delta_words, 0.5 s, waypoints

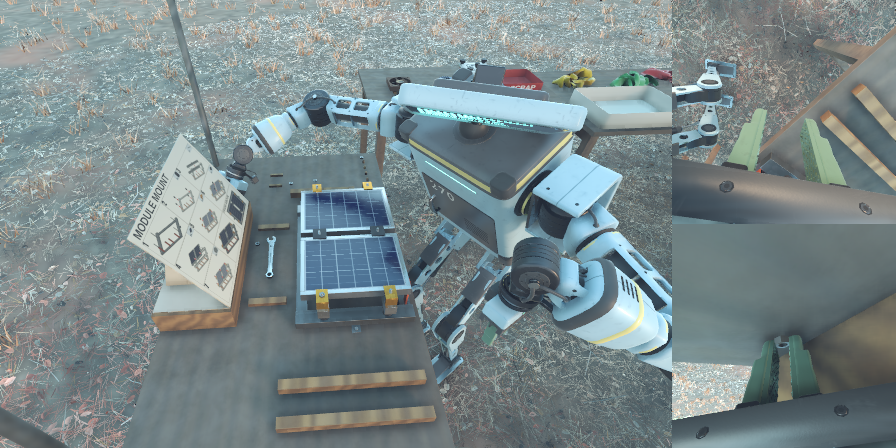R -410 827 964, -40 77 -50, 78 1 -62, 12. L 319 655 374, -1 100 0, -82 -1 -57, 34. Base. Camera 1643, 0 69 73, 100 0 0

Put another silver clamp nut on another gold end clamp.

R right 17 up 120 away 78 ccw 23 close 12 L tipaway 0
